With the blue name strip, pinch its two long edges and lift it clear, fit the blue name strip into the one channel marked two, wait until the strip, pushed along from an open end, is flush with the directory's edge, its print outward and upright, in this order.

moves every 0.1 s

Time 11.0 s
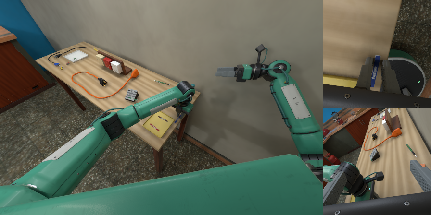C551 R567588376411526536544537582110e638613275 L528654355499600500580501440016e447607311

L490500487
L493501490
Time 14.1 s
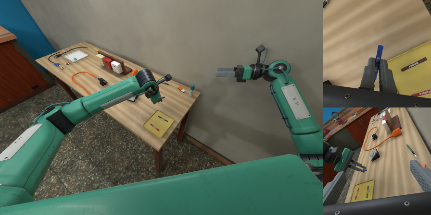C551 R567588376411526537544536582110e638613275 L495629370524590537526530408008e400596309

L453499521504515499500
L452501521503514500500
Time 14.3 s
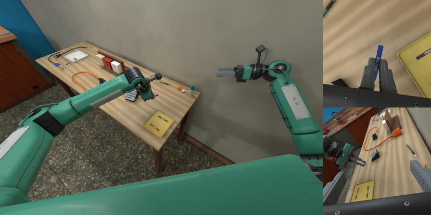C551 R567588376411526537544536582110e638613275 L486628375529589536516533407008e392595306

L452502521503513500500
L453503520503513499500
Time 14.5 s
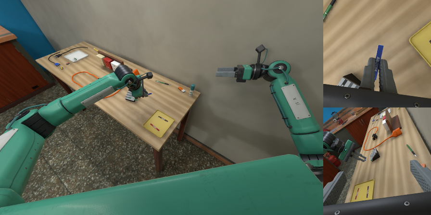C551 R567588376411526537544536582110e638613275 L476629379532588535507535406008e386593303

L453504520503514499500
L453505520502514499500
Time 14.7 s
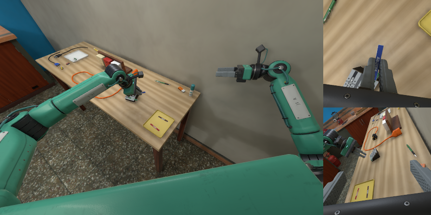C551 R567588376411526537544536582110e638613275 L467630384536587533498536407008e381592300

L452506520502513499500
L453508520503514499500
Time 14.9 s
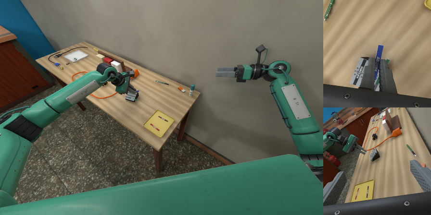C551 R567588376411526537544536582110e638613274 L457631388540586530489537408008e378592298

L455510518503514499500
L460510516503513499500
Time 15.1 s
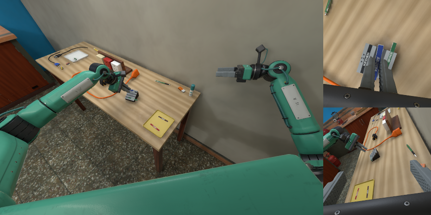C551 R568588376411526537544536582110e638613274 L447634393544586528480539410008e376592296

L466509513502512499500
L475507510502510499500
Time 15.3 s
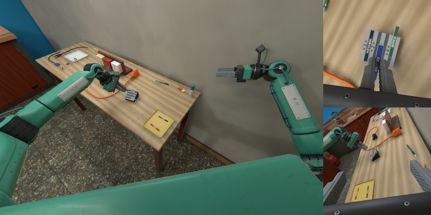C551 R568588376411526537544536582110e638613274 L440636396547585525472541413008e376592296

L482505507502507499500
L490503503
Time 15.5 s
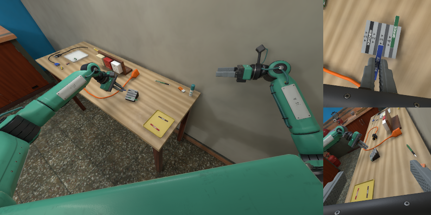C551 R568588376411526537544536582110e638613274 L436637397549584523468542415008e377592297

hold
hold
